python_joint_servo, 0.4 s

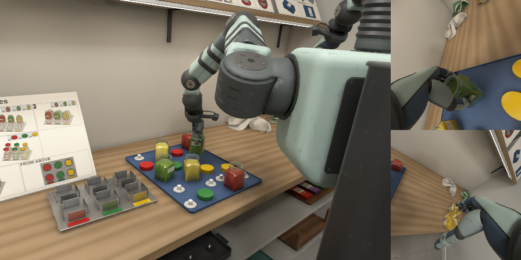R joints 153 25 62 115 66 -15 -3, 463 -104 395, 0 0 -100, 100 0 0, 81, tips 13 -10 103, 18 89 104, 3 90 105, -11 90 102. L joints 115 -11 -34 98 -41 18 -7, 561 254 102, -1 0 -100, -97 23 1, 48, tips 14 -10 105, 17 -70 105, 3 -71 105, -11 -71 102. Torso joints 771. Base. Camera -428 333 485, 94 -6 -33, -4 -100 7
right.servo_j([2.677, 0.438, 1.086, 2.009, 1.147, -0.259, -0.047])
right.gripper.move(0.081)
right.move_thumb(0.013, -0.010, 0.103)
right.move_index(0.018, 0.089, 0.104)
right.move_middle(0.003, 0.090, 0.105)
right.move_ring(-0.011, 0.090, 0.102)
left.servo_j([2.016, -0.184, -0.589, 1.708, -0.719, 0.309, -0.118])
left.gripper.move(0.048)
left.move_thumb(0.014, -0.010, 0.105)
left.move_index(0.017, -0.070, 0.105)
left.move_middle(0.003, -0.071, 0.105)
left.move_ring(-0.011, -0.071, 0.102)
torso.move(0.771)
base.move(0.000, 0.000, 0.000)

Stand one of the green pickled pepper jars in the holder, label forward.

right.servo_j([2.676, 0.438, 1.085, 2.008, 1.147, -0.259, -0.048])
left.servo_j([2.207, -0.135, -0.699, 1.931, -0.762, 0.275, -0.145])
left.gripper.move(0.034)
left.move_thumb(0.015, -0.043, 0.096)
left.move_index(0.017, -0.050, 0.102)
left.move_middle(0.003, -0.061, 0.103)
left.move_ring(-0.010, -0.066, 0.102)
